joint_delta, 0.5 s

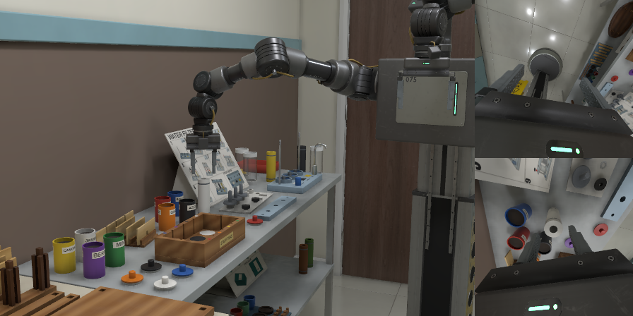R joints 107 20 117 75 62 24 -46, 481 -631 160, 0 0 -100, -63 78 0, 56. L joints 142 10 -116 105 -60 45 -160, 452 81 407, 0 0 -100, 26 -97 0, 110. Torso joints 805. Base. Camera 1966 547 528, -81 -57 -17, -57 82 0

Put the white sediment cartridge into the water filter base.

R496501501499497493498500 B500500500
